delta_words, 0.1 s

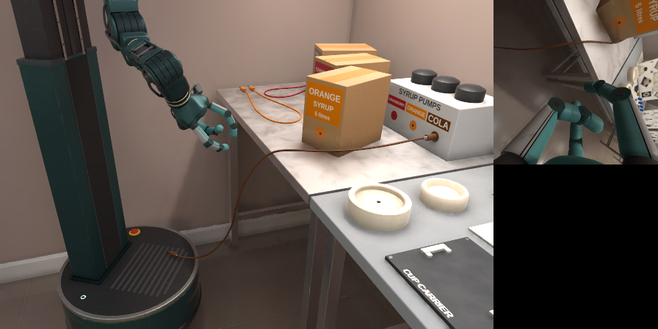R -54 393 910, 70 71 10, 55 -44 -71, 35, tips 0 30 106, 21 12 153, -21 12 152. Base. Camera 1290, 0 45 89, 100 0 0

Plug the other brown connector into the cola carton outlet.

R right 5 away 2 tipaway 6 cw 7 tipleft 1 close 1t500500500i500499500m500499500 B500500500
